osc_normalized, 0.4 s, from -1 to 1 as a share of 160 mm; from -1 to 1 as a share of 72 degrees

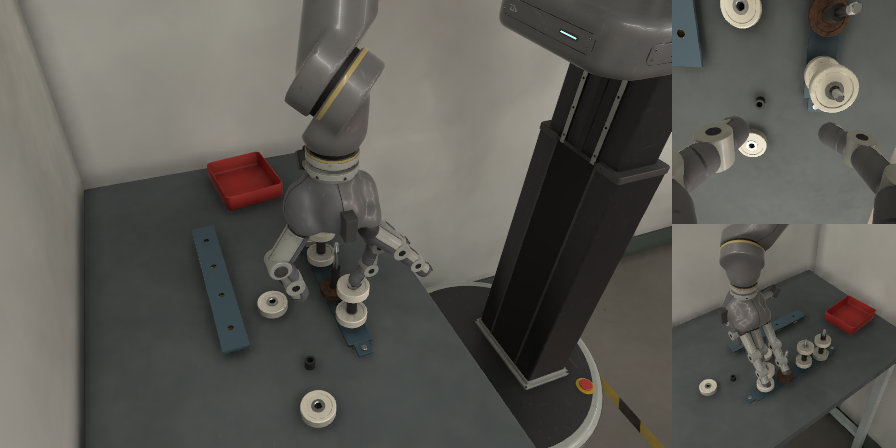R 554 196 140, 1 1 -100, -100 0 -1, 58, tips 0 -42 176, 30 122 160, 0 40 178, -30 124 157. Base. Camera 725 641 629, -29 -72 -63, -94 35 2

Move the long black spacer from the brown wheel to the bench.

[-0.232, -0.462, 0.111, 0.000, 0.000, 0.000, 0.23, 0.000, 0.000, 0.000, 0.000, 0.011, -0.006, 0.000, 0.000, 0.000, 0.000, 0.000, 0.000, 0.000, 0.000, 0.000]
